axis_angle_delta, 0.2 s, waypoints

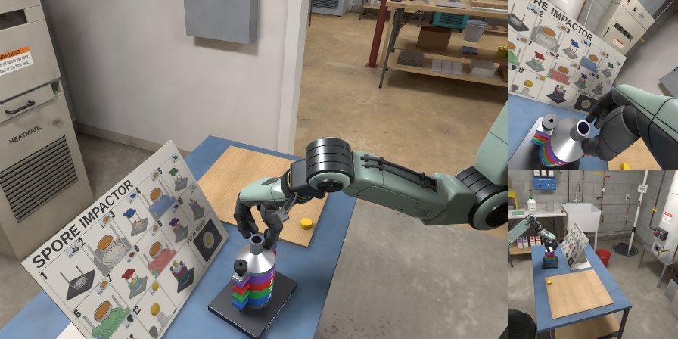R 294 420 969, 0 0 -100, 95 30 0, 30, tips 19 31 149, 31 80 150, 8 80 150, -13 49 80. Base. Camera -191 699 1520, 72 -39 -57, -46 -89 3

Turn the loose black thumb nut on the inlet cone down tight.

position: -1.4 -2.7 0.0; rotation: 0.89 0.34 0.30 0.1; gripper: 2.9; thumb: 0.1 0.1 0.0; index: 0.0 0.0 0.0; middle: 0.0 0.0 0.0; ring: 0.0 0.0 0.0
base: 0.0 0.0 0.0
